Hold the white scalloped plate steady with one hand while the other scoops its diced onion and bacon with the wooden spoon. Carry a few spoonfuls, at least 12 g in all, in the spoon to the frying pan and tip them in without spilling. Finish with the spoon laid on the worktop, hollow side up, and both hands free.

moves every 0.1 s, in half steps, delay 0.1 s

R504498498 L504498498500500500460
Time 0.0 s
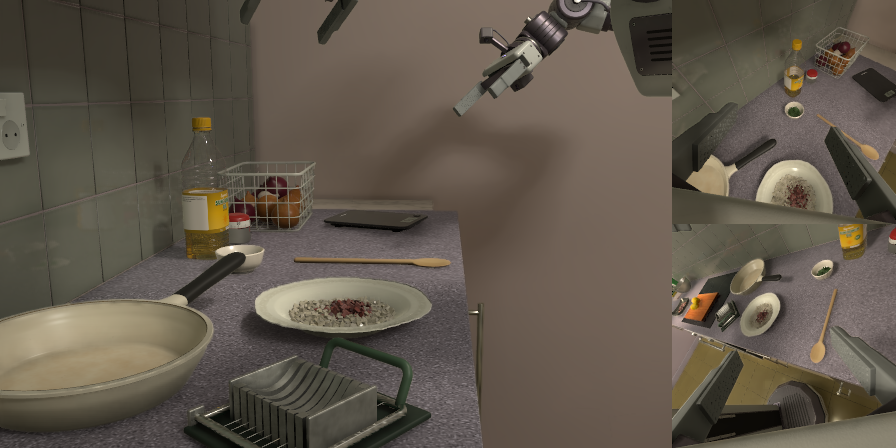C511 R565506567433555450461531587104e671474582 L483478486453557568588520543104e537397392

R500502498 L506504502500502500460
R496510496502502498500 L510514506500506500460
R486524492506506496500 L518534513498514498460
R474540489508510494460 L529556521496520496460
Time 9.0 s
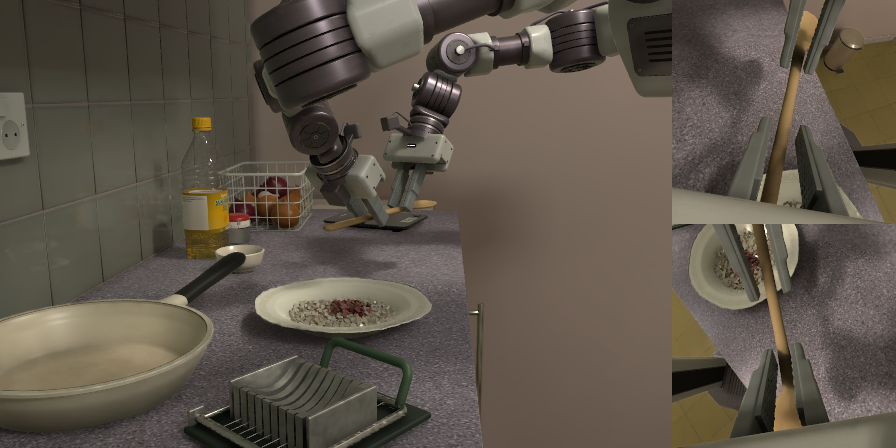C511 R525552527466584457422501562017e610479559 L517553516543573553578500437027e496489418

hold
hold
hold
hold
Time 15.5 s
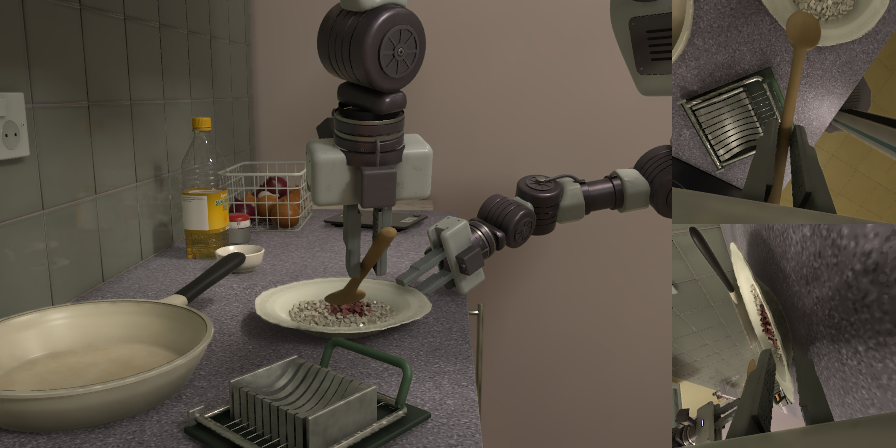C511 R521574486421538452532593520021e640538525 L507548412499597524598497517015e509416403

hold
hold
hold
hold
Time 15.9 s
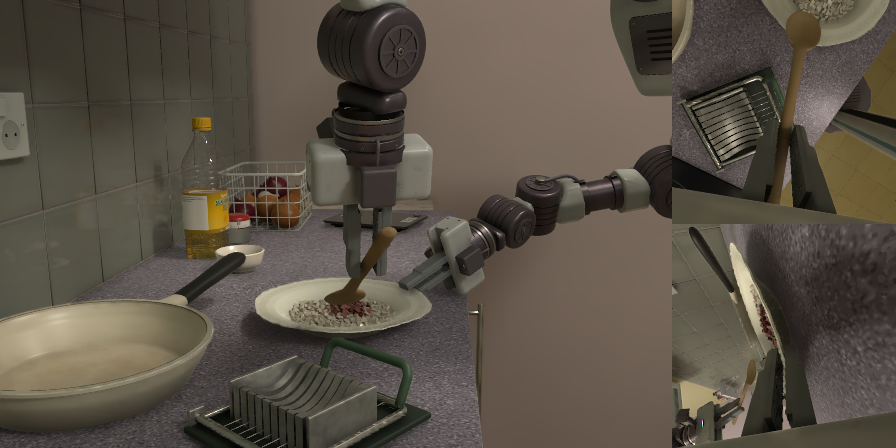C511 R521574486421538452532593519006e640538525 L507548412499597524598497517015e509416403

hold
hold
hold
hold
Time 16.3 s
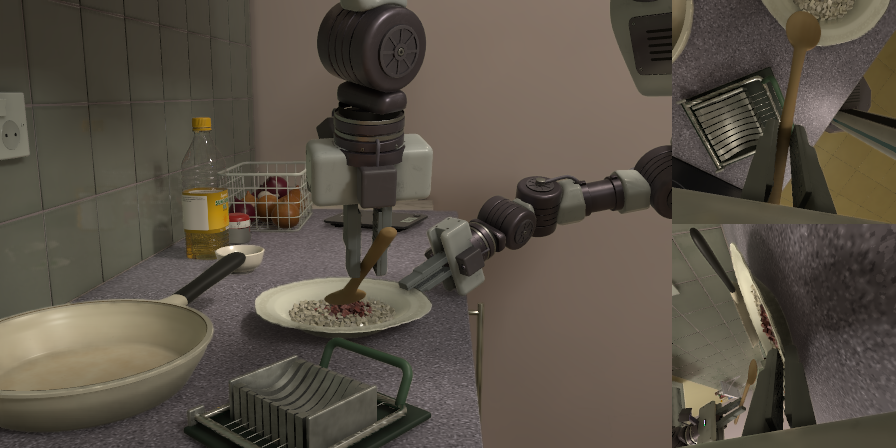C511 R521574486421537451532593518005e640538525 L507548412499597524598497517015e509416403

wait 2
L502504506498500500500
L500510514494500500500
L499520526492500498500
L497526532490500498500
L499526532
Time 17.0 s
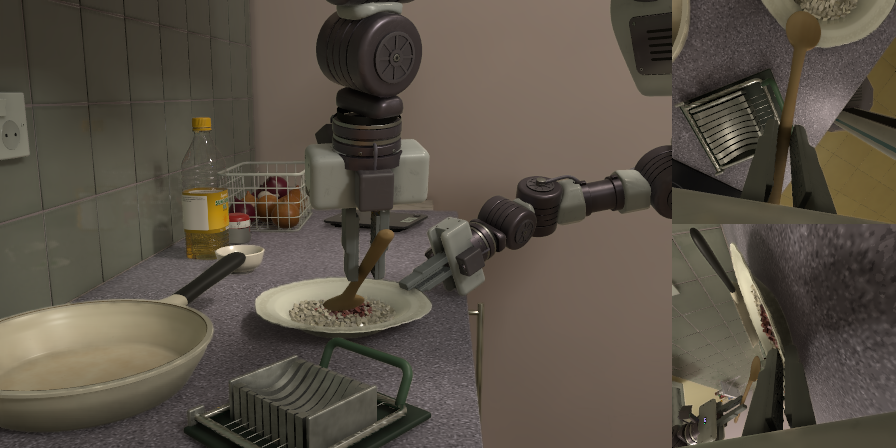C511 R521574486421537451532593518005e640538525 L507550414499598521598497517015e507417405

L499520526496500500500
L499514520
L501512520
L501514522504500500500
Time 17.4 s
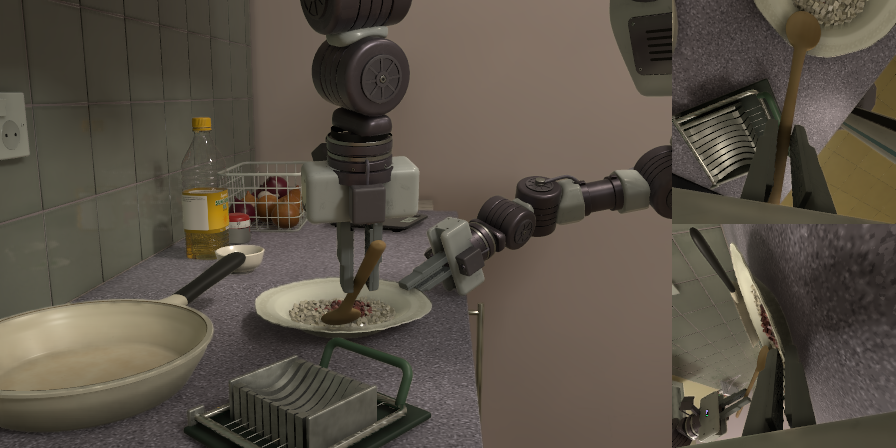C511 R521574486421537451532593518005e640538525 L506555420500598518598497517015e504421406

L499520522506500502500
L499526524512500502500
L499530524516500503500
L501532522520500503500
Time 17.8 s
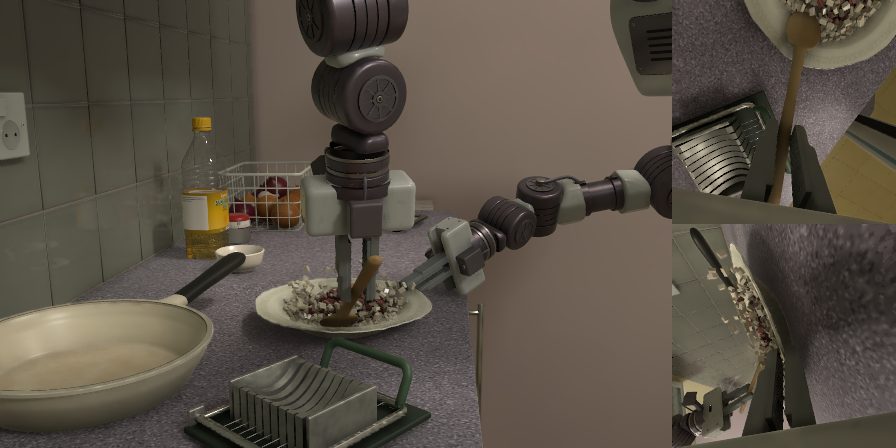C511 R522574486421537451532593518005e640538525 L505559424499598522598497517015e503426405

L501532522522500505500
L501530524520500503500
L501524526516500503500
L499518528514500504500
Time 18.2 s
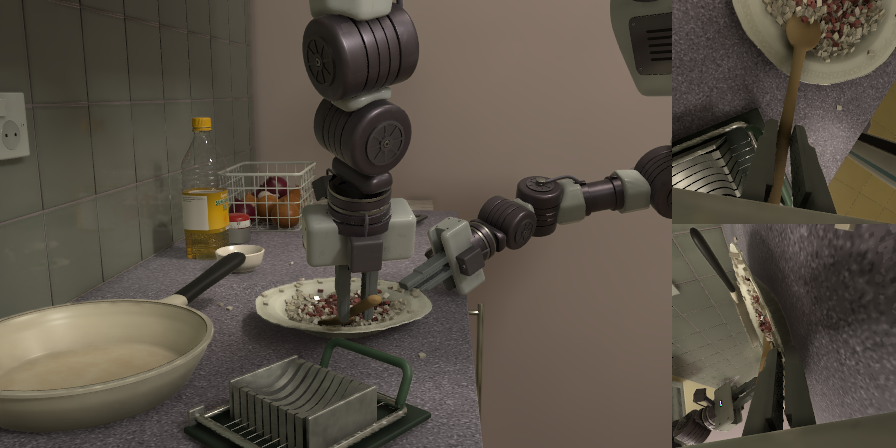C511 R522574486421537451532593518005e640538525 L505566429497594535599497517015e501436401

L499516530512500504500
L499514530510500502500
L499512530510500502500
L499512528510500502500
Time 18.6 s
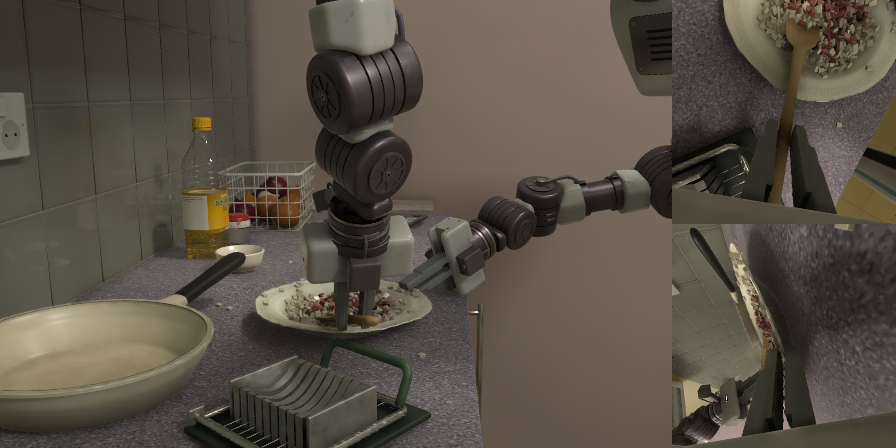C511 R522574486421537451532593518005e640538525 L504569435496590543599497516015e500443399

L499512526510500502500
L501508516510500502500
L502502502510500502500
L504496494510498502500
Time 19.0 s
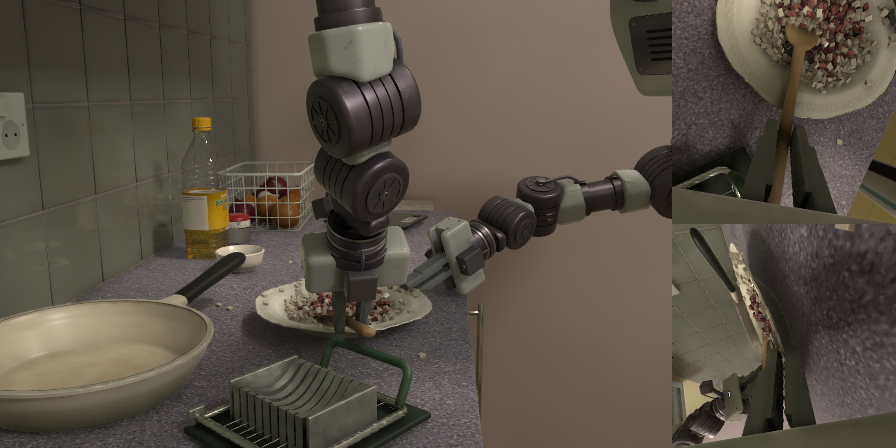C511 R522574486421537451532593518005e640538525 L503572440495587549599496516015e499448399

L504490492512498502500
L504488494512500504500
L504486494512502504500
L504482496514500504500
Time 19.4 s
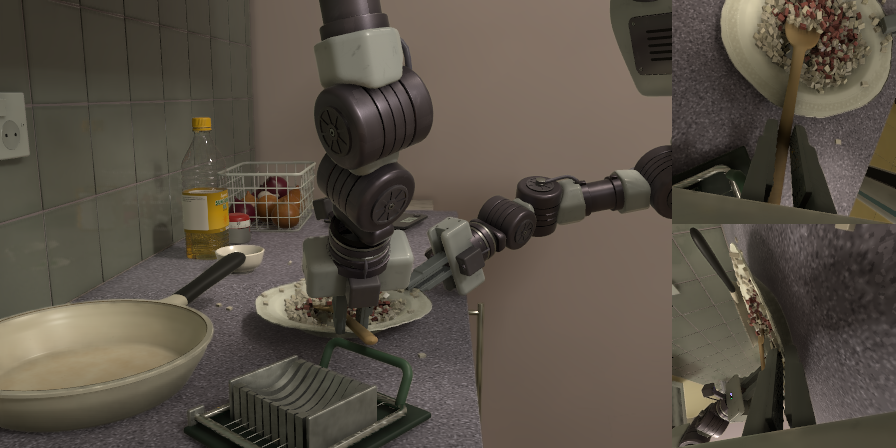C511 R522574486421537451532593518005e640538525 L504571439494583555599496517015e499450398

L504480498514500502500
L504478498514500502500
L502478498514500504500
L502480498512500504500
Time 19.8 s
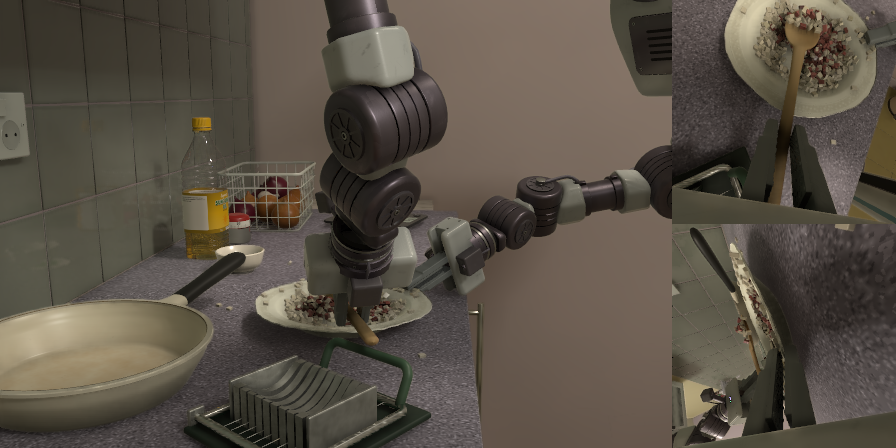C511 R522574486421537451532593518005e640538525 L504567439493578563599496516015e499451398

L502484500510500502500
hold
L504496500
hold
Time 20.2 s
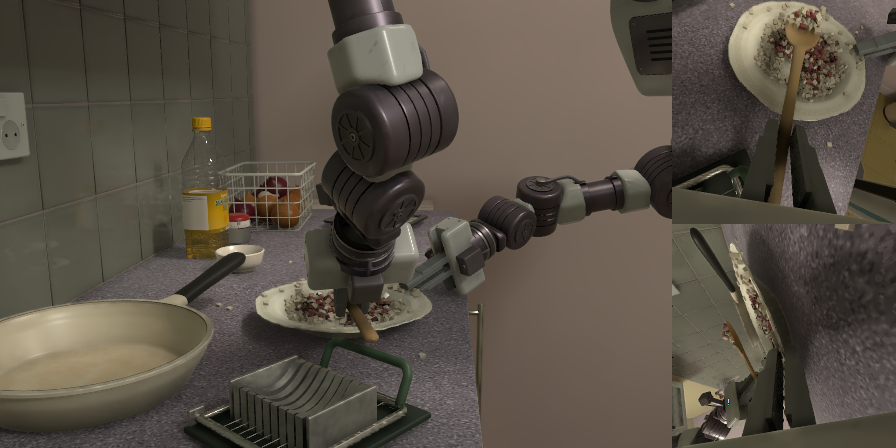C511 R522574486421537451532593518005e640538525 L504565438492573568599497516015e499452398

hold
hold
hold
L500498496502498500500
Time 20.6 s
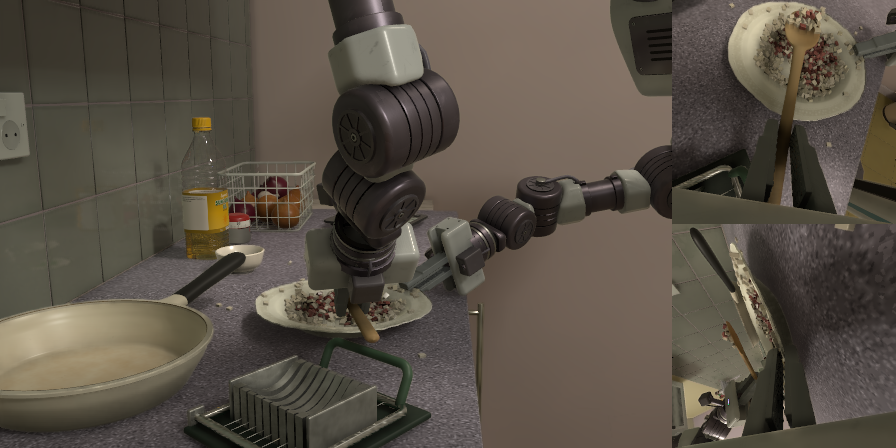C511 R522574486421537451532593518005e640538525 L504565438492573568599496516015e499452398

L496496492502496500500
L491496484500492500500
L485494478500488502500
L479492471500484502500
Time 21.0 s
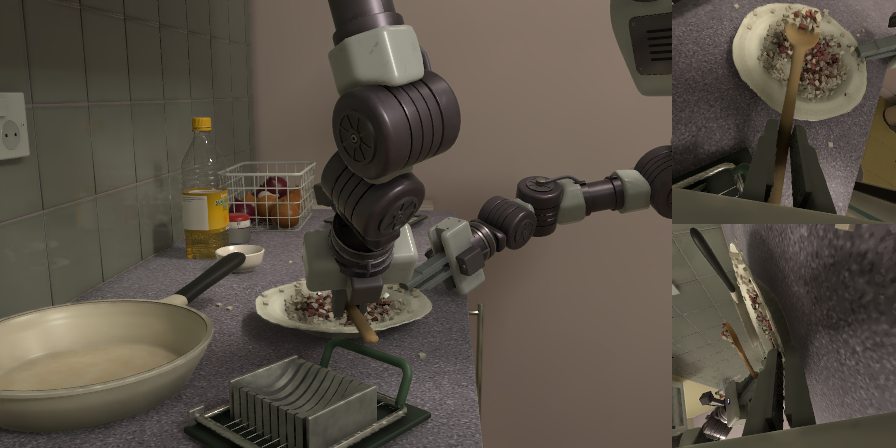C511 R522574486421537451532593518005e640538525 L503564437490573568598496518015e499453398

L473490465500480500500
L469490459500478500500
L465490457500476500500
L465490457500472502500
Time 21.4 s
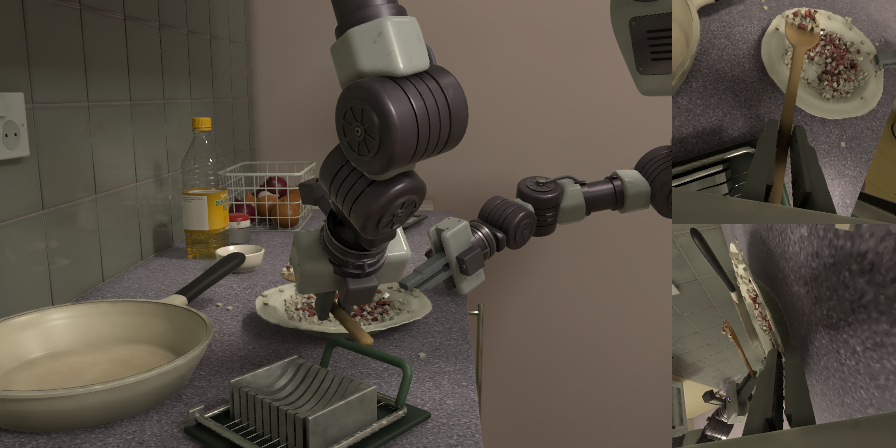C511 R522574486421537451532593518005e640538525 L497563431482573566595496530015e500453397

L463492459500470502500
L463494459500470502500
L463496461500470500500
L463496463500468500500
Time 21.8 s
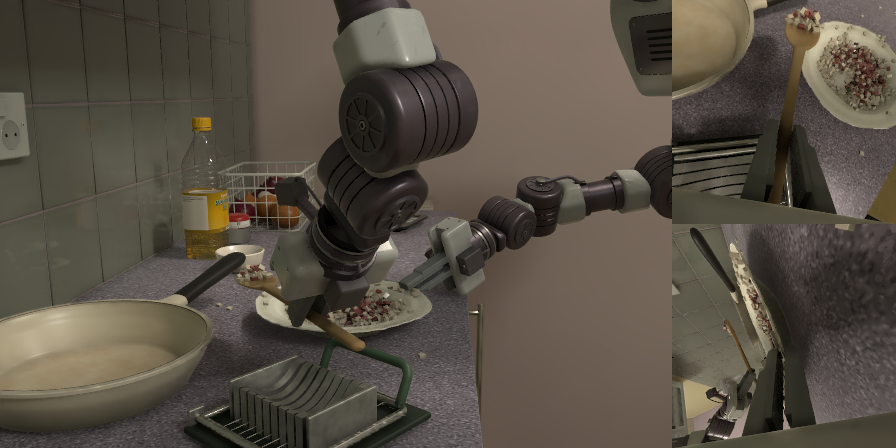C511 R522574486421537451532593518005e640538525 L489562422469573561588497548015e500454397

L461498465500466500500
L459498467500466502500
L457498469500468500500
L457498469492472500500
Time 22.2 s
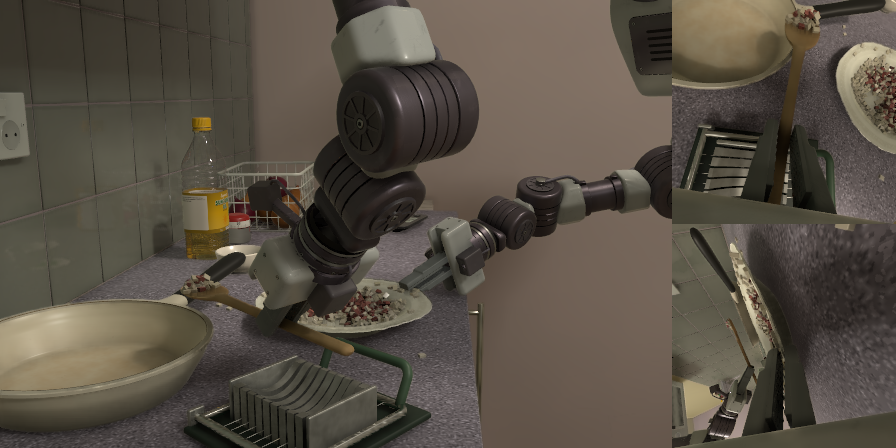C511 R522574486421537451532593518005e640538525 L481562415457573553575496566015e500455397

L457498467484476499500
L459500469474482495500
L463498471468488493500
L467494475464496493500
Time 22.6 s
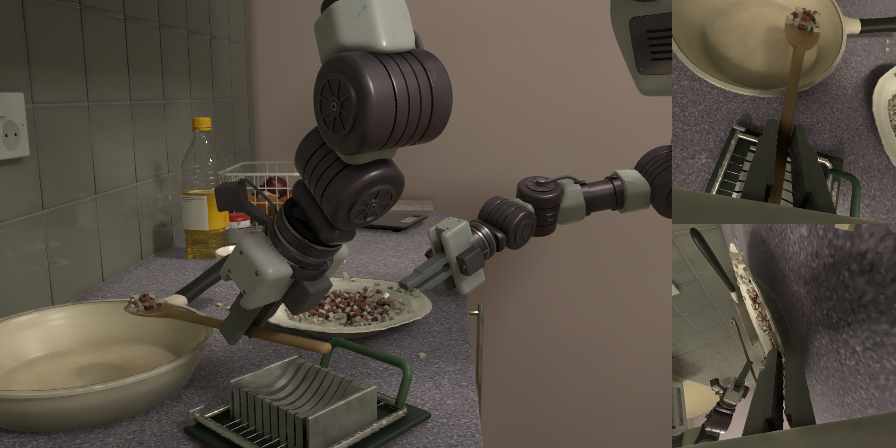C511 R522574486421537451532593518005e640538525 L472562409450578538562502578015e500449398

L473490477462500493500
L477484481460504493500
L481478485460506495500
L486476490460510495500
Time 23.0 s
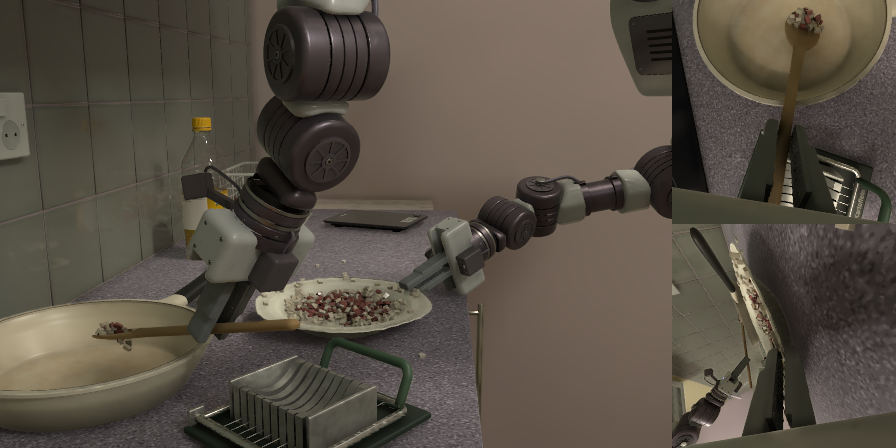C511 R521574486421537451532593518005e640538525 L465561405453587516562519576015e501436401

L488474494462512495500
L490474496462512497500
L490476498464512497500
L492480500468510497500
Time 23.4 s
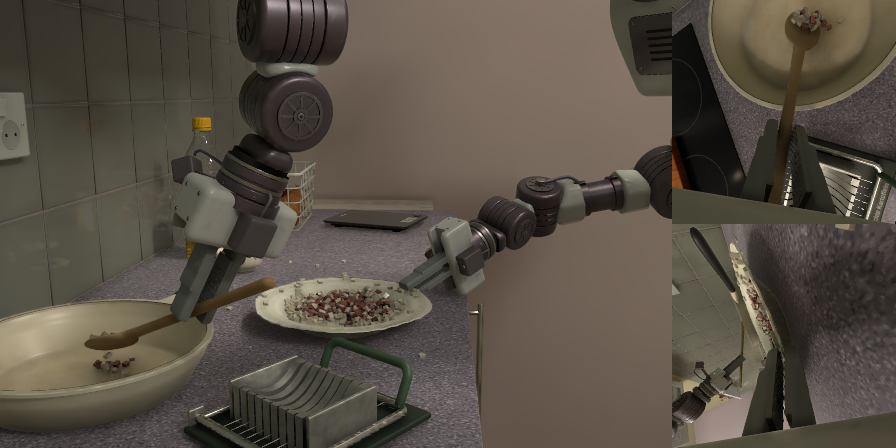C511 R521574486421536451532593518005e640538525 L462556404456590496568536564015e501428407

L494482500476508497500
L496488500482504499500
L500492500488504500500
L502496500
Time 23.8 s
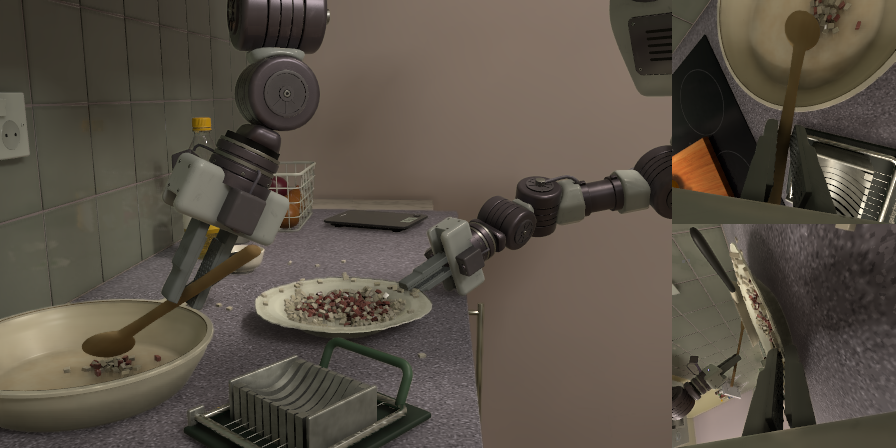C511 R521574486421536451532593518005e640538525 L460553404457589482572546552015e500426411

hold
hold
hold
hold
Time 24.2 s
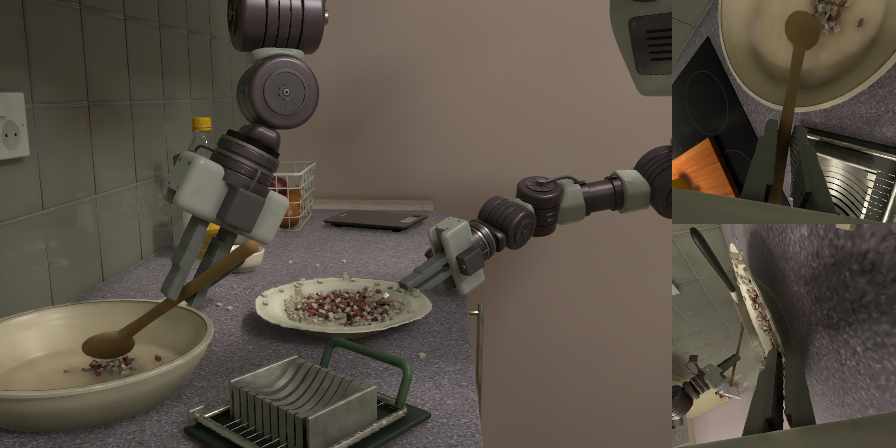C511 R521574486421537451532593518005e640538525 L460553404457588480572547550015e499426411

L508494502504500500500
L516490503508502500500
L530482509516506501500
L545474514524510503500
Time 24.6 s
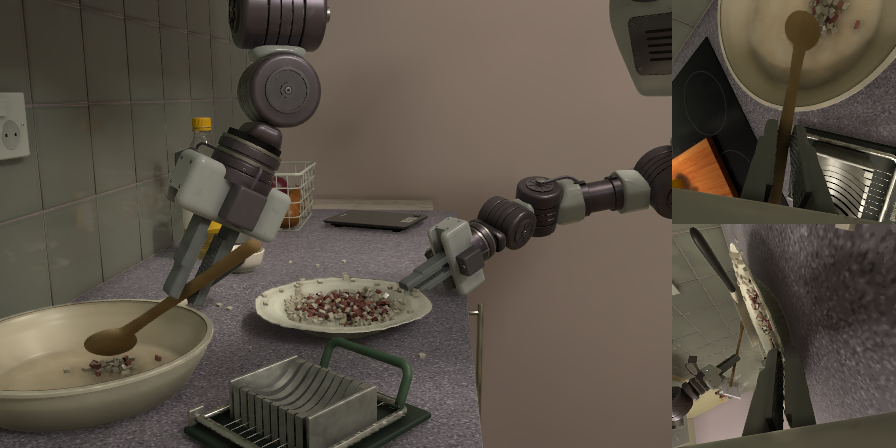C511 R521574486421536451532593518005e640538525 L461552405457588483573546551015e500425411

L559472516530514501500
L569476516530518497500
L575486515526524493500
L579494513522528491500
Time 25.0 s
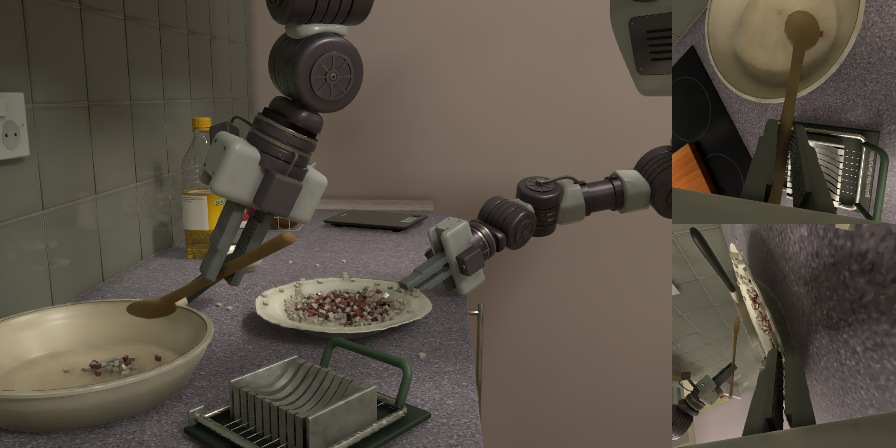C511 R521574486421536451532593518005e640538525 L471548408456590502577537552015e505419406

L580502511516528487500
L580504511512526486500
L581504513505524482500
L585504515501522480500
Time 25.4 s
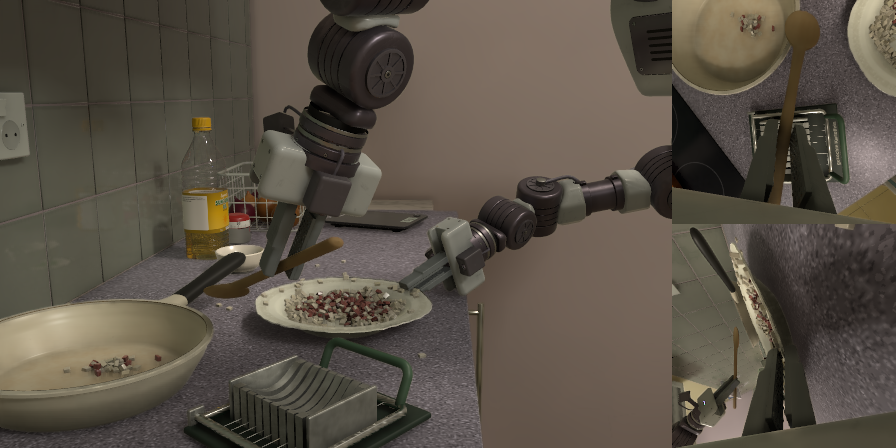C511 R522574486421537451532593518005e640538525 L486547410465592519588525540015e508419402

L585504515497518478500
L587506515495518476500
L585508515495518474500
L579508517495516474500
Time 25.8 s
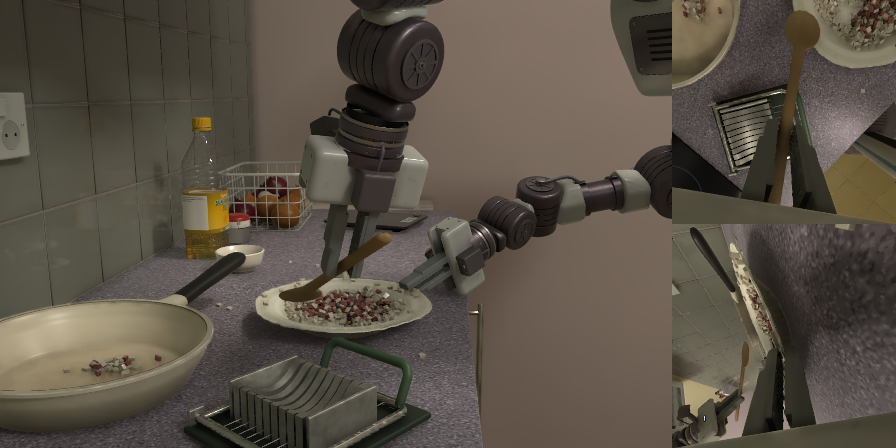C511 R521574486421536451532593518005e640538525 L502549414482596522595512528015e507418403

L569512520493512478500
L553518522493510484500
L527524527496506492500
L507526532498502496500
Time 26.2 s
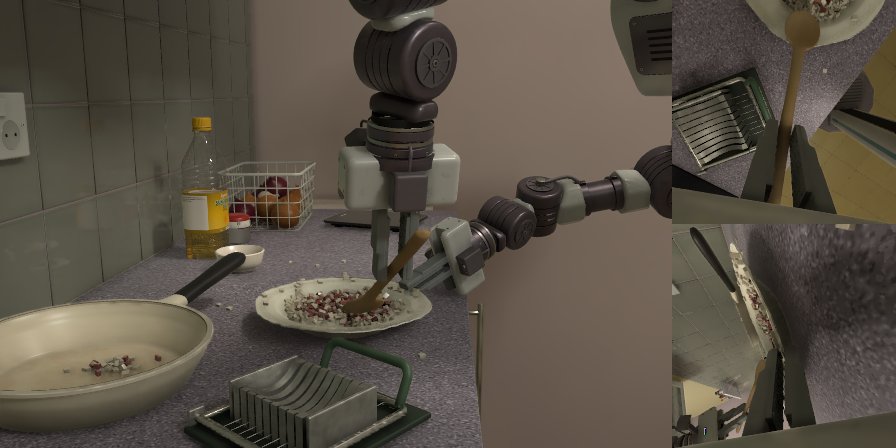C511 R521574486421537451532593518005e640538525 L515551418498598519598498519015e505419406

L499526534
L497526532504500502500
L497528530510500502500
L497532526516500503500
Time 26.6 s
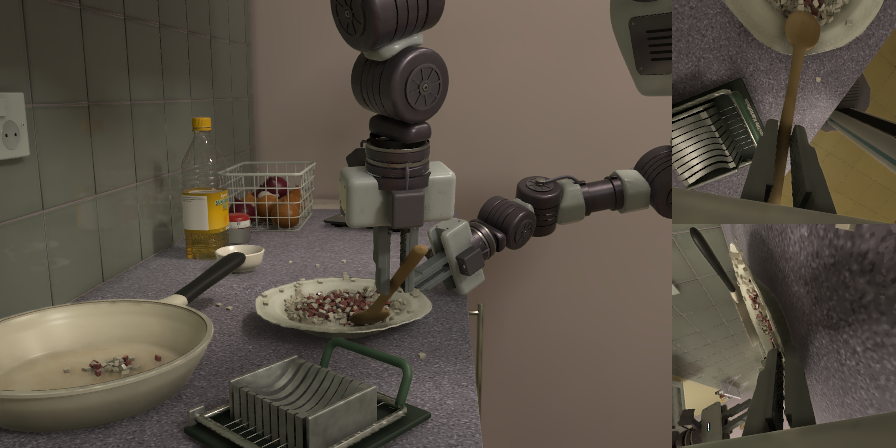C511 R521574486421537451532593518005e640538525 L515557424500598519598497518015e502425406

L497534524520500503500
L499534522522500505500
L497530524520500505500
L497526526518500503500
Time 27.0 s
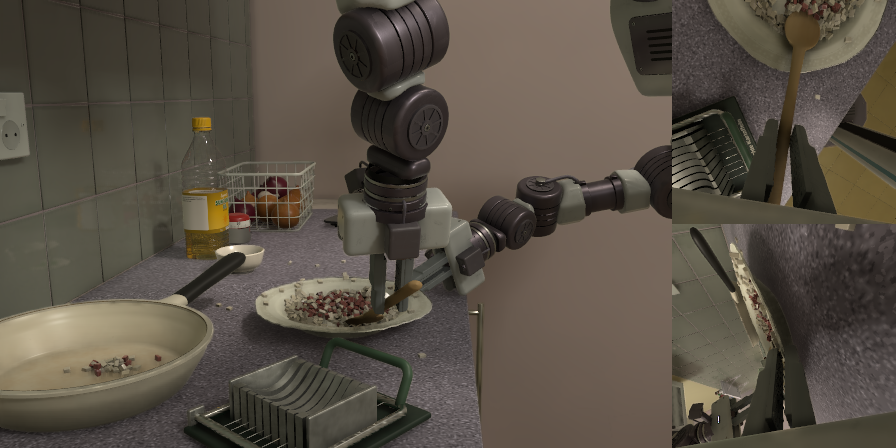C511 R522574486421537451532593518005e640538525 L514564429498595531598497517015e500435402

L497520530514500502500
L497516530512500502500
L497514532512500504500
L495512530510500504500
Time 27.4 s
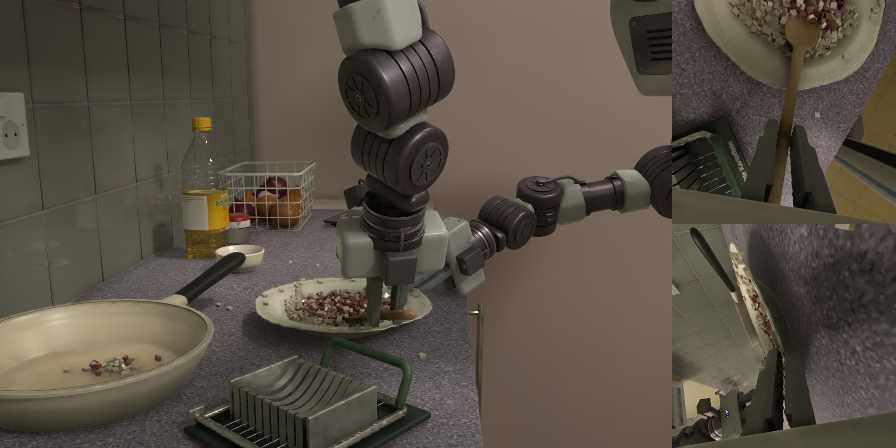C511 R522574486421537451532593518005e640538525 L513569435496591541599496517015e499443400

L497512532510500502500
L495512530510500502500
L499510520510500502500
L500504508510500502500
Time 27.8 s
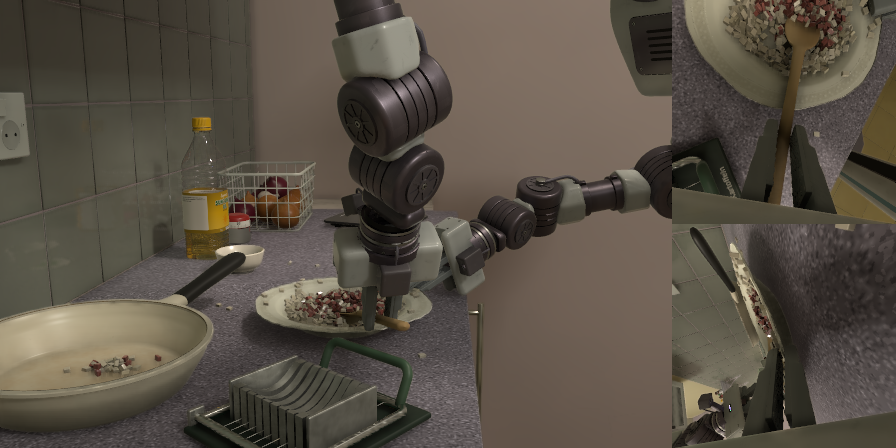C511 R522574486421537451532593518005e640538525 L512571441495588548599496517015e499449399

L502498498510500502500
L504492494512500504500
L506488494512500504500
L504484496512500502500
